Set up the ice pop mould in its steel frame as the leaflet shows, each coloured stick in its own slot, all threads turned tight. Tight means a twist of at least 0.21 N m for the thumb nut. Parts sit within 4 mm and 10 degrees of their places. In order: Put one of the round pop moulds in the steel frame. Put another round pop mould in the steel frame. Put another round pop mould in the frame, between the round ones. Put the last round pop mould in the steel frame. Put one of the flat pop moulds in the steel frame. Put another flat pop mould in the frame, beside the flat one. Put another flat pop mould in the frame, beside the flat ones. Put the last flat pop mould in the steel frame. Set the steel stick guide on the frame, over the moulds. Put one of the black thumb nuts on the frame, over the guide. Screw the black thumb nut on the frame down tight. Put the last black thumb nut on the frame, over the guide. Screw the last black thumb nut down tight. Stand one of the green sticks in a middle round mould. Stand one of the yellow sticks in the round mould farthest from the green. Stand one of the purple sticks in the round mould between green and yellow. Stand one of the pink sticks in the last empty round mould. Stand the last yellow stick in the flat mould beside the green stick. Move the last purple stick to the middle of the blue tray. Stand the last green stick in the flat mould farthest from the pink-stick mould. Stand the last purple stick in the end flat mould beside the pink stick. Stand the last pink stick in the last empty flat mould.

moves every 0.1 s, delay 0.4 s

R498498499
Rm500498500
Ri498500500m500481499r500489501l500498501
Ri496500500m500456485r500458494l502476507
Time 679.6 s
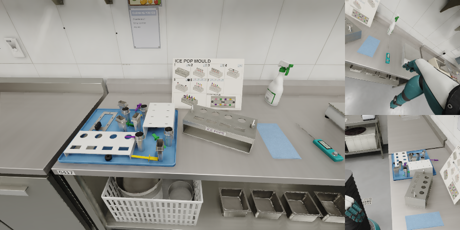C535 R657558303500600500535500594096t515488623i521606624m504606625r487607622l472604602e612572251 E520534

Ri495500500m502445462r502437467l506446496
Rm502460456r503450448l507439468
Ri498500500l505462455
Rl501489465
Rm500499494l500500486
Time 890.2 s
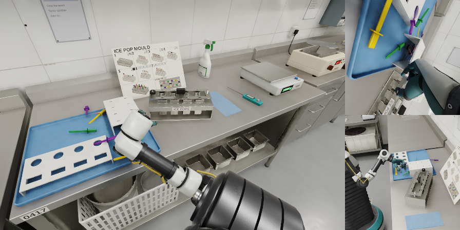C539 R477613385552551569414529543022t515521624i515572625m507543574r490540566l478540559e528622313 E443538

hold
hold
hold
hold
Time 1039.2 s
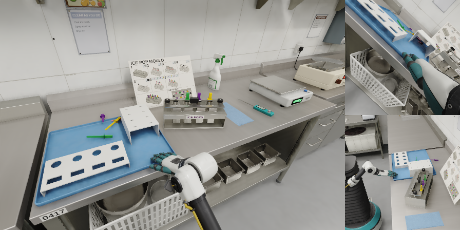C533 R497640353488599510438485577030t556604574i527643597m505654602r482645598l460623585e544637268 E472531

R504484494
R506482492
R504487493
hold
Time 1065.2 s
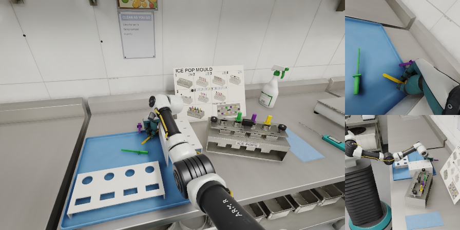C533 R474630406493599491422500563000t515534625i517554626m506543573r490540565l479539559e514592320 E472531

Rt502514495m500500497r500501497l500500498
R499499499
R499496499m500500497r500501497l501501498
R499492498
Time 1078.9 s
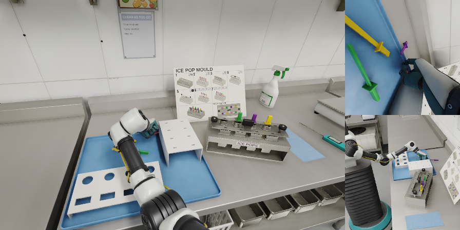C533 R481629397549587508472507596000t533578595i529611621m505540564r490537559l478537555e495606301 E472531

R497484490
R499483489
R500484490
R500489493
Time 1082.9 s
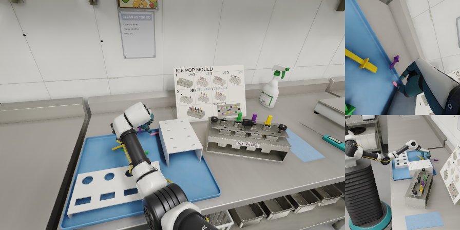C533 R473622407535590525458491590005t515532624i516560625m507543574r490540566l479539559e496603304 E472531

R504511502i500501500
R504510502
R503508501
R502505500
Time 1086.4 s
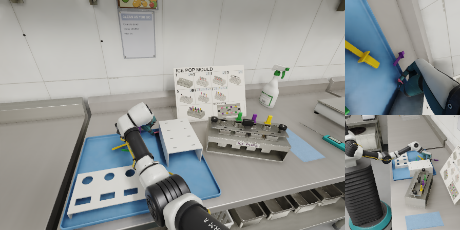C533 R476628410539591517458501591000t515536623i516557625m507545563r490543556l478542551e497598308 E472531

Rr500500501
Rt500503499m499500501l500500501
hold
Ri501497499
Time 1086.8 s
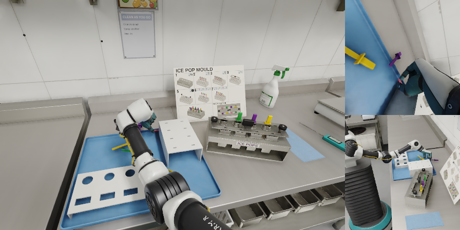C533 R476624410539591517458501591001t515535624i516557625m507544566r490542559l479541554e497597309 E472531

Ri500499500
Rt500502500i500499500
Rt500501501i500499501m500499507r500499506l500499505
hold
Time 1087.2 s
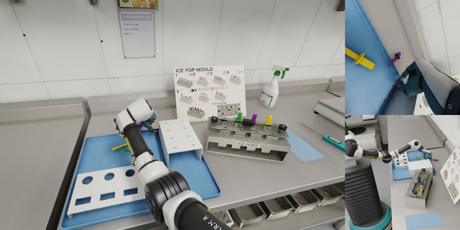C533 R476624410539590517458501591000t515537623i516555625m506544567r490542560l478541555e497597309 E472531

Rt500501501i500498501m500500505
Rt500503501i500496500
hold
Rt500501499
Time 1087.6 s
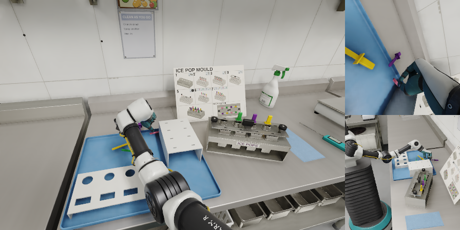C533 R476624410539590517458501591000t515539624i516554625m506543571r490541563l478540557e497597309 E472531

Rt500507498i501492498m500500499r500500499l501500499
R497499497501500501500t501506498i501493498
R493502496501501502500t500500499i500500499
R489505494500502502500t501494499i499509500m500500501r500500501l500500501
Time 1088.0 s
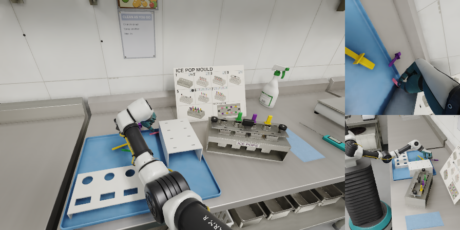C533 R476624410539590517458501591000t515540625i516552626m506544574r490541566l478539560e497597309 E472531

R488506494500503502500t500492500i498515501
R491506496500502502500i498513500
R497508498i499506500
R501507499
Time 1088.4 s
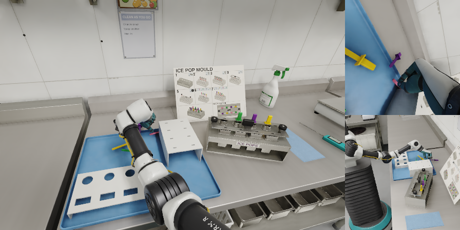C533 R474625410538591518459499591000t515538624i517551625m506544573r490541565l479539559e496598308 E472531

R505504500
R507500502
R507498502
R506499501
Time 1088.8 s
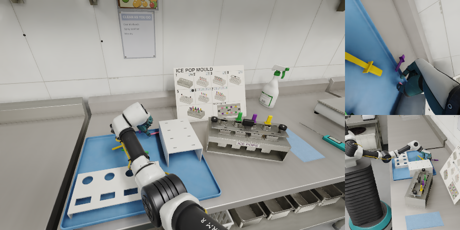C533 R472629409536592516461499592007t515532625i515563626m506544575r490541566l479539560e496598307 E472531

R505499501
R504499500
hold
R501499499t501499500
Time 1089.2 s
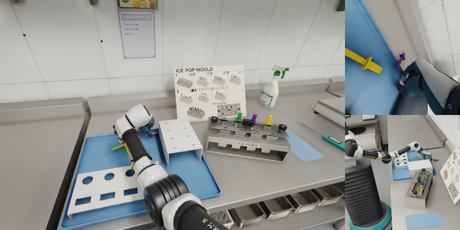C533 R474630410536592516461499592007t515531625i515563626m506544575r490541566l479539560e497599308 E472531

Rt501505500i501494500
hold
Rt500505500
Rt501514496i502485495m500500499r500500499l500500499
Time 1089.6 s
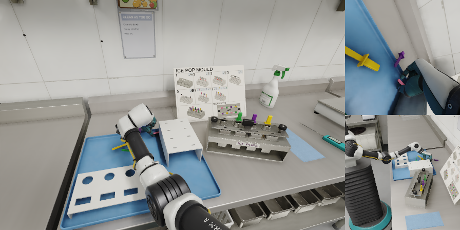C533 R476630410536592516461499592007t515531624i515563626m506544575r490541566l479539560e498599308 E472531

Rt501515495i502484494m500500497r500500497l500500497
Rt501513495i502487495l501500497
Rt501511496i502489496m500500497r500500497
Rt502509497i502490497m500500497r500500497l501501498
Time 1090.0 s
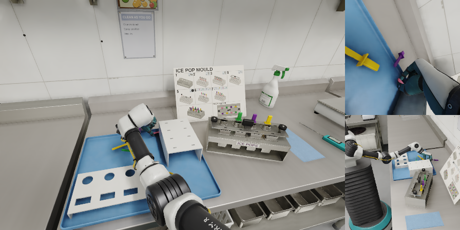C533 R476630410536592516461499592000t515536625i516557626m506544574r490541566l479539560e498599308 E472531

Rm500500497l500500498
Rm500500497r500500497l500500498
Rt501509497m500500497r500500497l500500498
Rt501508498i501492497m500500497l500501498
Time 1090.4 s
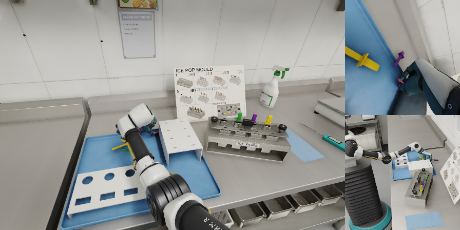C533 R476630410536592517461499592000t515537624i516557626m506544571r490541562l479540556e498599308 E472531

R499498499t501507498m500500497r500501498l500501498
R498496499m500500497
R498494500t501506498i501494498m500500499r499501499
R498492500t500504499i500496499m500500501r499501500l500500501
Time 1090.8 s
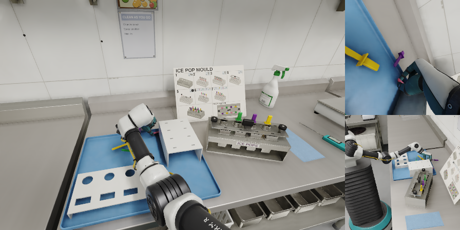C533 R476630410536592517461499592000t515536624i516557626m506544567r490540559l479540554e498599308 E472531

R499491500t500505499m500500502r500500501
R499490499m500500502r500500502
R499490498t501505499m500500502l501499501
R498491498
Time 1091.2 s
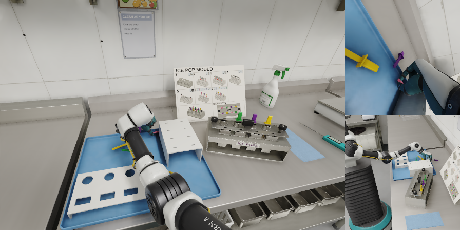C533 R475629411536592516461499592000t515536624i516557626m506544565r490542558l478541553e497598309 E472531

R499491498
R499492499
R499494499r500500501l500500501
Rt500503499m500500501
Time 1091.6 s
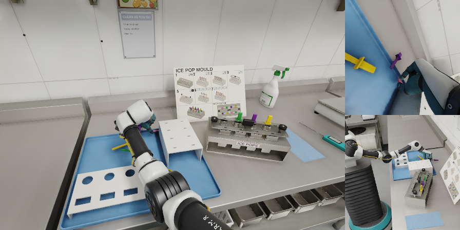C533 R475626411536592516461499592000t515536625i516557626m506544567r490541560l479540554e497597309 E472531

Ri500496499m500500502r500500501l500500501
Rr500500501l500500501
Ri500497499r500499502l500500501
R500498498m500499501l501500501
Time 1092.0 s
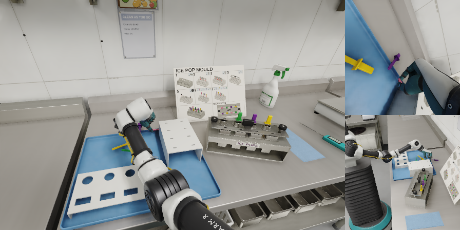C533 R475624411536592516461499592000t515536625i516557626m506544568r490541561l479540555e497596309 E472531

Rt500503499l501500501
Rm500500501
Rt501505498i501495498
Rt501507498i501493498m500500498r500501498l500500499
Rt501508498m500500497l500500498
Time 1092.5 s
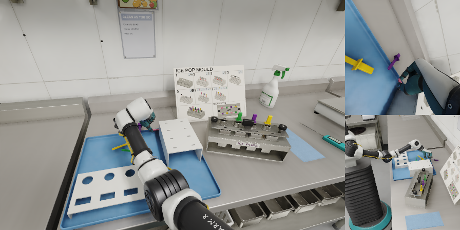C533 R475624411536592516461499592000t515536625i516557626m506544570r490540563l479540556e497596309 E472531

R500494499501502500500m500500497r500500497
R500490500501503500500t501507498m500500497r500501497l500501498
R499488500500503500500
R499488500500503500500l500501499
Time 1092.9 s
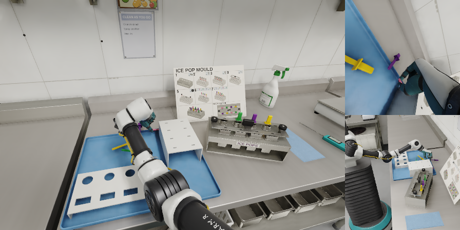C533 R475624411536592516461499592000t515536624i516557626m506544569r490541562l479540556e497596309 E472531

R499488501500504500500
R499489503500506500500
R498490505500508500500
R497492505500509500500
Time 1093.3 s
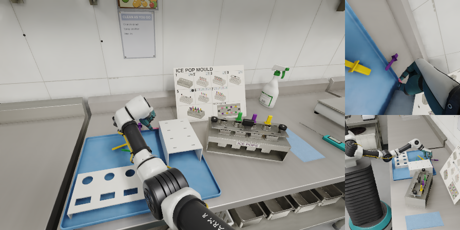C533 R475621411536592516464498593000t515536624i516557626m506544566r490542559l478541554e496595310 E472531

R495493504501507500500
R493495501501505500500
R491497498
R490497497
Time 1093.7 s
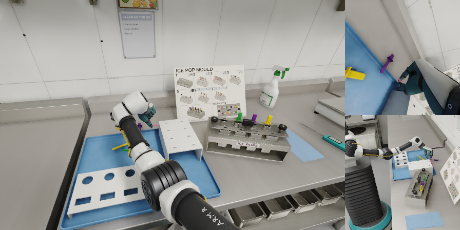C533 R474618413538592512473499596000t515536624i516557626m506544566r490542559l478541553e494586313 E472531

R490498496
R490498496
R490498496
R491498496
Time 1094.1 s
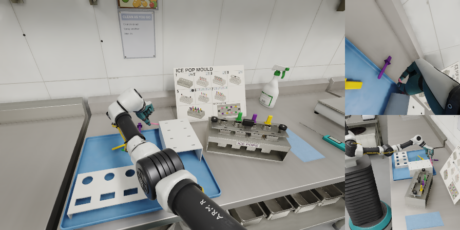C533 R472616414538592510479498598000t515536624i516557626m506544566r490542559l478541553e492582314 E472531

R494498496
hold
hold
hold
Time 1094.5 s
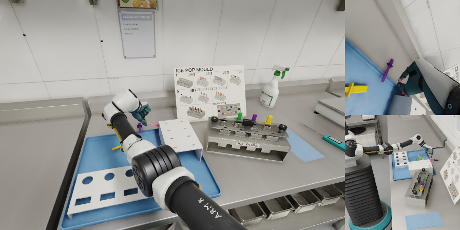C533 R467616413538592510479498598000t515536624i516557626m506544566r490542559l478541553e490578314 E472531

hold
R500496495501494500500
R501493492502488500500
R501491489503484500500t501507498i502492497m500501499
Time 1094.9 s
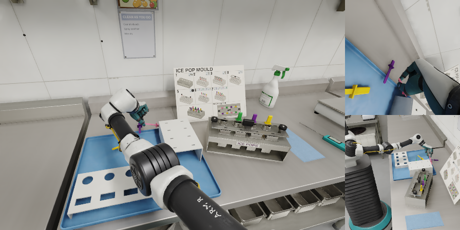C533 R466616413538592510479498598000t515536624i516557626m506544566r490542559l478541553e489577314 E472531

R501488488503482501500i501493497r500500499l500500499
R502485487503482500500
R504481487503484499500i501492498
R507475486503488497500i501493498
